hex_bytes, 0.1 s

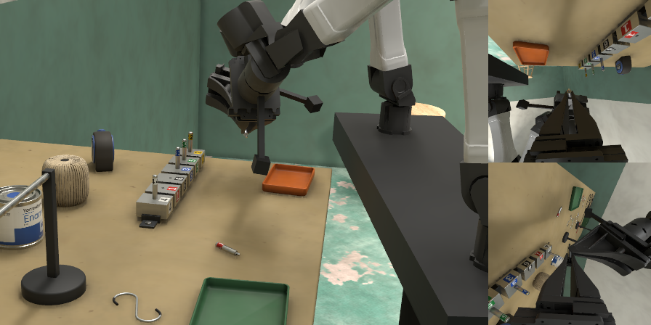R 16 327 1170, -32 30 -90, 8 -94 -34, 7. L 17 328 1142, -17 51 85, -98 0 -20, 7. Camera 461, 1 32 95, 100 -4 0

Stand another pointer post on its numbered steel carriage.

800800800800800800FFF8018008008007F480AAF3
